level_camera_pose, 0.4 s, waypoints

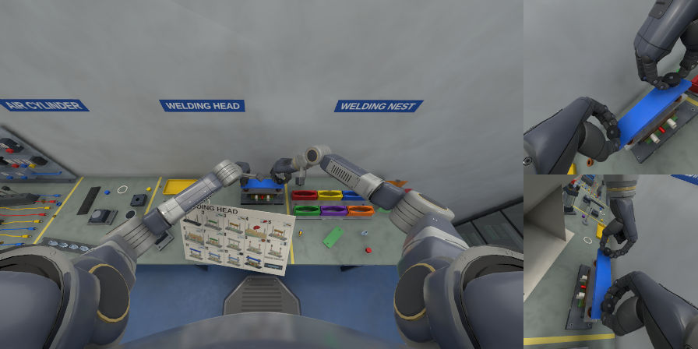R 83 649 429, 1 100 1, -92 0 40, 20, tips 16 30 124, 23 65 126, 5 63 125, -10 42 56, -22 42 51. L -74 649 428, 1 100 0, -16 0 -99, 19, tips 14 -29 124, 24 -63 125, 6 -64 125, -10 -43 56, -22 -42 51. Base. Head 0 54. Camera 821, 0 81 58, 100 0 0
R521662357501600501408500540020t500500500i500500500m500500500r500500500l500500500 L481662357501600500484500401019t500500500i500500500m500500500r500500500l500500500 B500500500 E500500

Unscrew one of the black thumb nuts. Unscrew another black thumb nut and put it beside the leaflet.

R520663357500600500402501479021t500498500i500501500m500502500r501500500l501499500 L481662357500600500544500410020t500502500i500499500m501499500
